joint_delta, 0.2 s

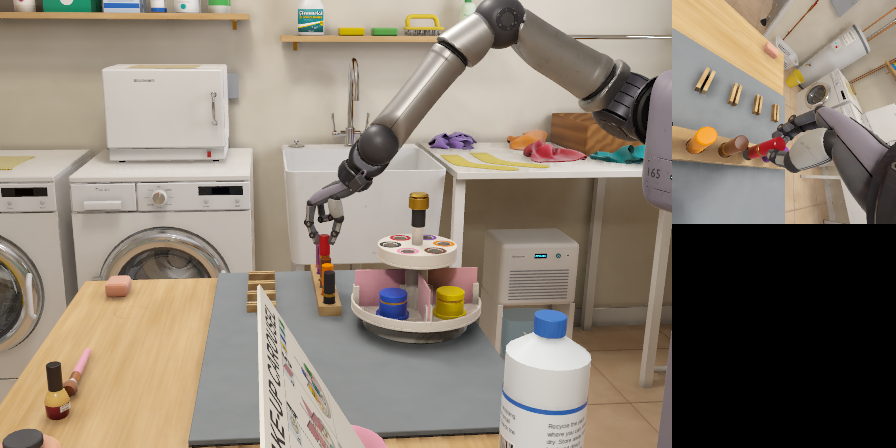R joints 128 14 -4 87 -77 -24 99, 587 -321 109, 0 0 -100, 71 -71 0, 13, tips 12 26 104, 20 52 106, 6 52 105, -8 34 51. Torso joints 834. Base. Camera 1023 927 486, -33 -91 -26, -94 34 1

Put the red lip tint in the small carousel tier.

R597525520553520480399487t501511497i499494498m500494498r500500499 B500500500
